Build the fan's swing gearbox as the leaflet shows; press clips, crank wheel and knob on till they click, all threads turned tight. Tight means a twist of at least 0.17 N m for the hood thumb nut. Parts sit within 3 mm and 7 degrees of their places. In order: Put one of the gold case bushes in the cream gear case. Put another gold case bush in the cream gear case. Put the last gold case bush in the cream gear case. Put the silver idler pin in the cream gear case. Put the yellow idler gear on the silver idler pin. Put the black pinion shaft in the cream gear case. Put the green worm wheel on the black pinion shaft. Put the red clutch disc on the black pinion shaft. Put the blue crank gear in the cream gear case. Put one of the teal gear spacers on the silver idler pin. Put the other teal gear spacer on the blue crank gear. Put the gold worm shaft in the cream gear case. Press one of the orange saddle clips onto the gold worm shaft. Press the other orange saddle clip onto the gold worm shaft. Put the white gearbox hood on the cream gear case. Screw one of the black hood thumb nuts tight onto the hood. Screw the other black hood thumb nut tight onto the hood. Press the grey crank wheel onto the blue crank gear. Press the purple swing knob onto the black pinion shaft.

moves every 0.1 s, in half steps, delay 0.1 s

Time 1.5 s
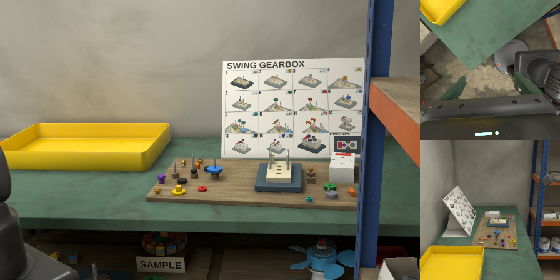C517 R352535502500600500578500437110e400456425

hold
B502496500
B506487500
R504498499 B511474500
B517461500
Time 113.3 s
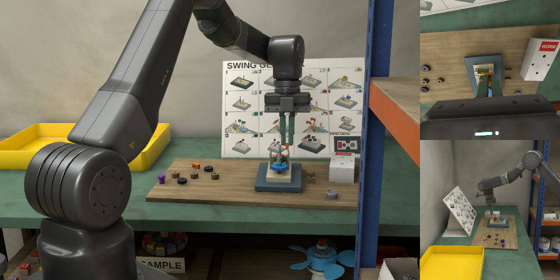C517 R541592540498599487599500484006e487492487

hold
hold
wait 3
R501498496
hold
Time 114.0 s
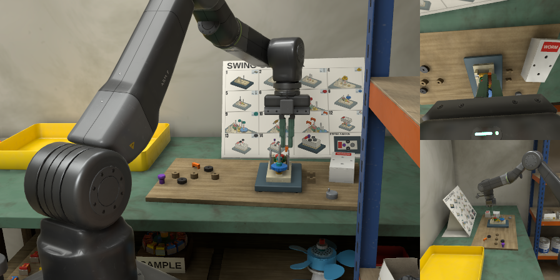C517 R541593540498599487599500484006e487492487

hold
hold
R501508498500502500500
R502514499
R502514499
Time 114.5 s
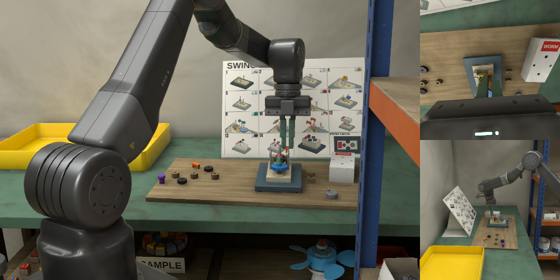C517 R542595539498599487599500483006e487493487

R501506498
R499502498
R499500498
R497500495
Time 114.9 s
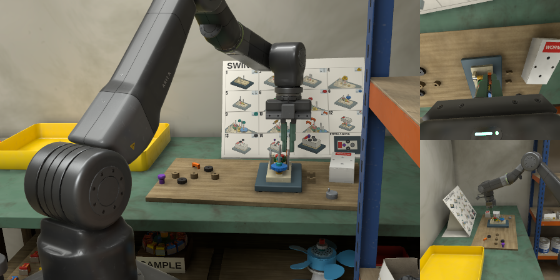C517 R542596539498599487599500483006e488493487

R498500493
R500500494507500498500
R500502494513500498500
R499504496516500496500
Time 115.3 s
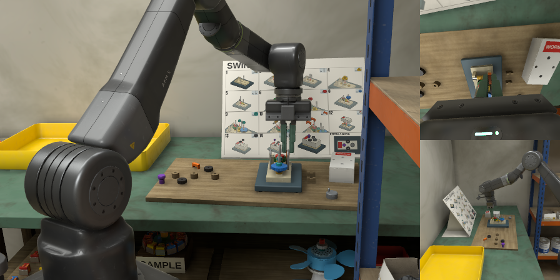C517 R542596539499600493599500483006e487491485

R499506498515500498500
R501504498509500499500
hold
hold
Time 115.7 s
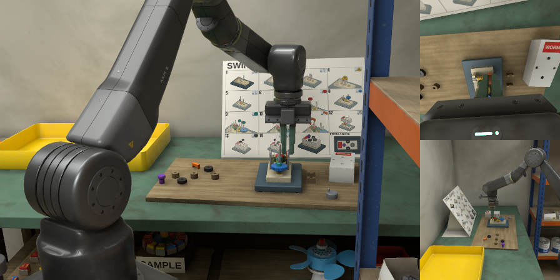C517 R542597539500600500599500483006e487489483

R501510498
R501518498
R501524498
R501528496
hold
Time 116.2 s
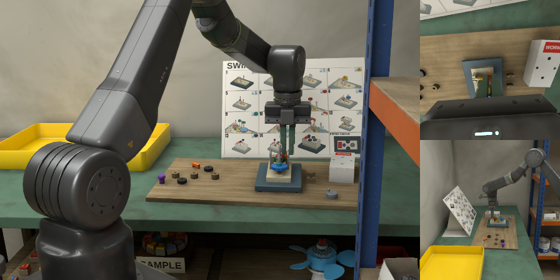C517 R542597539500600500599500483006e487489483

hold
R501518496
R501508496
R501500496
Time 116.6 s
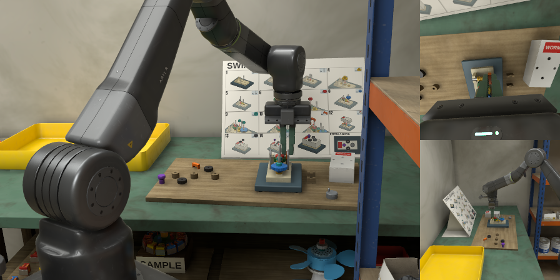C517 R542597539500600500599500483006e487489483

R501496496
R501494496
hold
hold
R501496496
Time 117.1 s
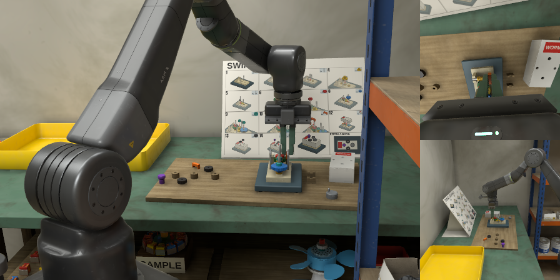C517 R542597539500600500599500483006e487489483

R501498496500500500510
R501498496500500500507
hold
hold
R498494499
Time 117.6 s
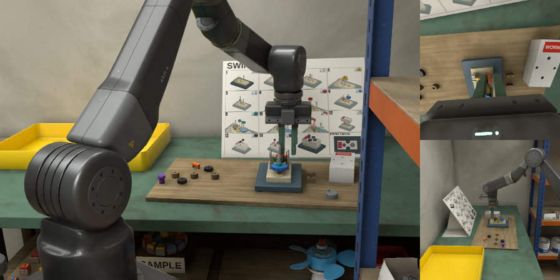C517 R542597539500600500599500483013e487488483

R494474500500498500500
R487456502500494500500
R464462510500484500500
R440484517500474500500
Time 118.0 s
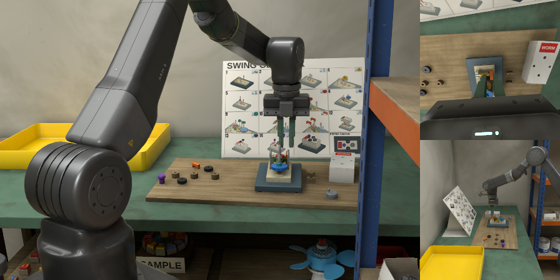C517 R538591540500600500599500489013e484485481

R422502522500468500500
R416514522500464500500
R413518524500462500500
R413518525500460500505
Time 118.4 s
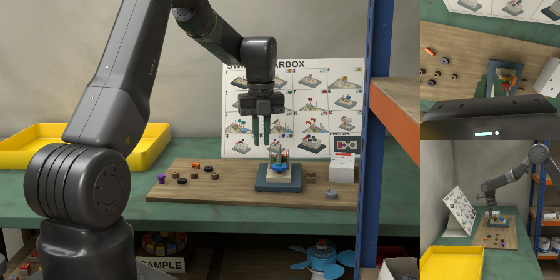C517 R521593545500600500599500515013e475483483

R411518525500460500500
R411518523500462500500
R413516524500462500500
R415516524499462502500
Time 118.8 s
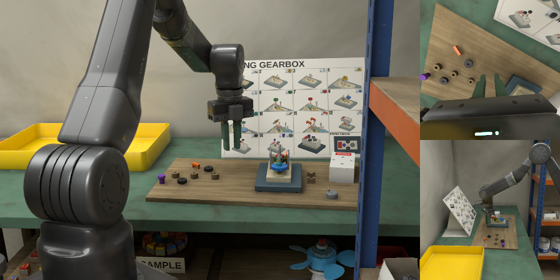C517 R502597551501600500590500543018e465483486

R418516523501464502500
R423516520502466501500
R436512516500472500500
R452510513500478500500
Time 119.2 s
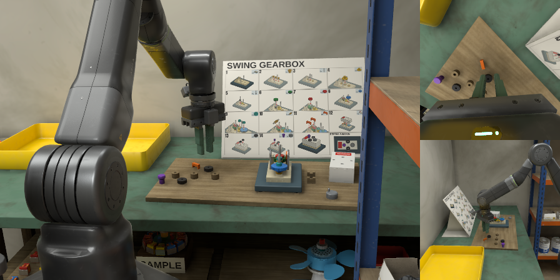C517 R486601556500600500577500564018e457484489

R470508508502486501500
R487510502
R496506499
hold
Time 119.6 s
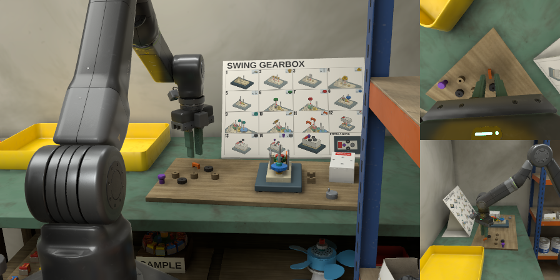C517 R482603557500600500573500569018e455485490

hold
R501512496500498500500
R501526496500496500500
R501528496500496500500
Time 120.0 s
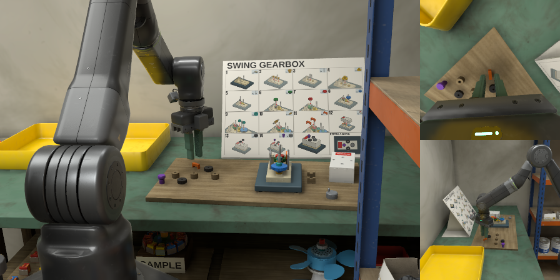C517 R482606557500600500572500570018e456486492

R499520498
hold
R501502498
hold
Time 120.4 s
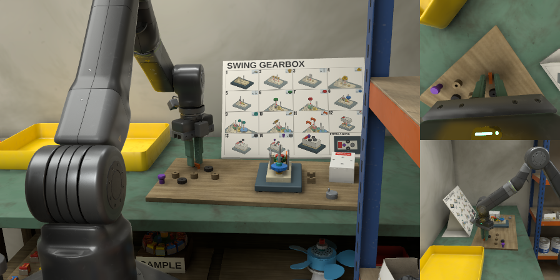C517 R481609557500600500571500570018e456487493

R501498498500500500481
hold
hold
hold
hold
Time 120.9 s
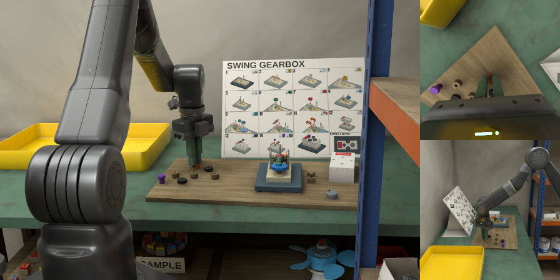C517 R481609557500600500571500570007e456487493

hold
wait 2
R508478494499504502500
R517458491499508502500
R538456486498520499500
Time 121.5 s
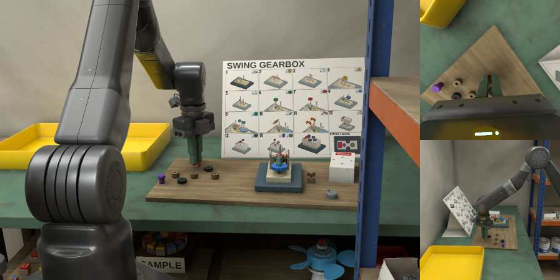C517 R483604556499600500573501568006e457485491

R556468482496530499500
R568476477494536500500
R570478476494536500500
R568478475494536498500
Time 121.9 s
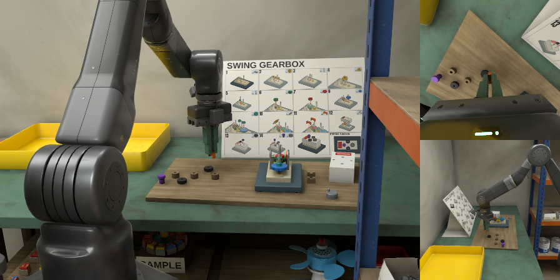C517 R497599552499600496587503548006e463484488

R568478475494538498500
R570478477494538498500
R570478476494536498500
R568478475494536498500
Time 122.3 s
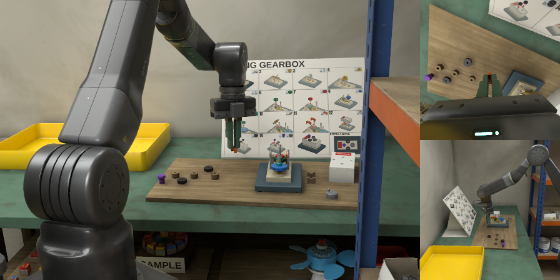C517 R512594547498600492597503522006e471485487

R568478475495536496500
R568478477495536496500
R565480478495536496500
R556490482495530496500
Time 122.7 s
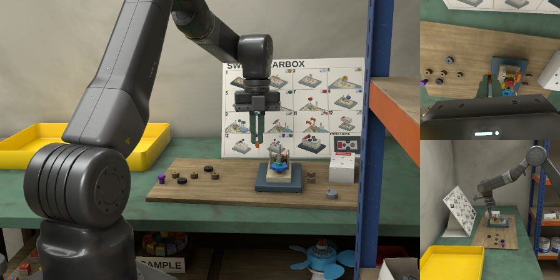C517 R526590543498599489600502495006e478486485

R543500484497522497500
R524512491499514498500
R510518495
R501514498
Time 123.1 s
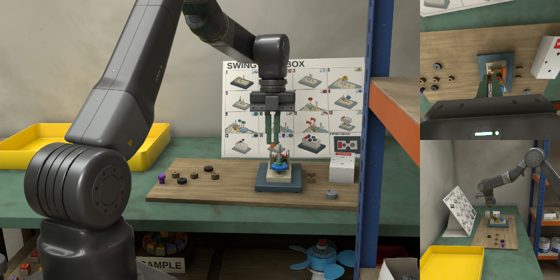C517 R533592541498599487599500483006e482489486

R499506498
R498502499500500500500
hold
hold
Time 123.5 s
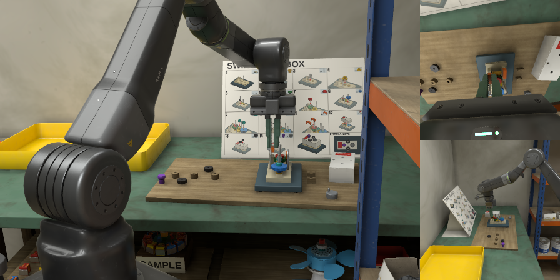C517 R532593541498599487599500483006e482489486

R499498498
hold
R498504499
R499512502
R499512502
R498508499
